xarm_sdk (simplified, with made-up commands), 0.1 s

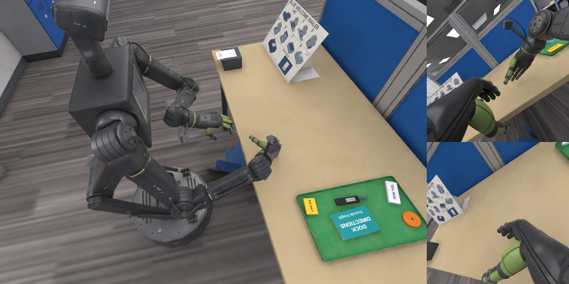R 532 -97 868, -11 92 -37, 93 -4 -36, 92, tips 14 -6 124, 21 100 125, 4 100 125, -13 100 121, -28 100 105. L 364 -63 908, 39 -1 -92, -92 3 -39, 58, tips 15 -10 125, 21 -83 125, 4 -83 125, -13 -84 122, -27 -83 111. Base. Camera 271 -638 1664, 5 58 -81, 98 -19 -7
right.set_servo_cartesian([531.9, -97.5, 868.2, -135.6, -58.7, 47.6])
right.set_gripper_position(811)
right.move_thumb(14.4, -6.2, 124.4)
right.move_index(21.1, 100.4, 125.2)
right.move_middle(4.5, 100.3, 125.4)
right.move_ring(-12.7, 100.5, 121.4)
right.move_little(-28.3, 100.1, 104.6)
left.set_servo_cartesian([364.3, -62.6, 907.7, -156.9, 0.2, -91.8])
left.set_gripper_position(512)
left.move_thumb(15.1, -10.4, 124.6)
left.move_index(21.0, -83.4, 125.5)
left.move_middle(4.2, -83.1, 125.4)
left.move_ring(-12.5, -84.4, 122.0)
left.move_little(-26.6, -82.8, 110.9)
base.move(0.0, 0.0, 0.0)

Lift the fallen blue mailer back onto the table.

right.set_servo_cartesian([531.7, -97.6, 868.5, -135.6, -58.7, 47.7])
right.set_gripper_position(806)
right.move_index(21.1, 100.4, 125.3)
right.move_middle(4.5, 100.1, 125.4)
right.move_ring(-11.9, 101.0, 121.3)
right.move_little(-28.3, 100.3, 104.7)
left.set_servo_cartesian([364.3, -62.5, 907.5, -156.9, 0.2, -91.8])
left.set_gripper_position(514)
left.move_thumb(15.3, -9.8, 124.6)
left.move_index(20.6, -83.7, 125.5)
left.move_middle(4.2, -83.3, 125.5)
left.move_ring(-12.5, -84.3, 122.0)
left.move_little(-27.6, -86.5, 108.9)
base.move(0.1, 0.0, 0.0)
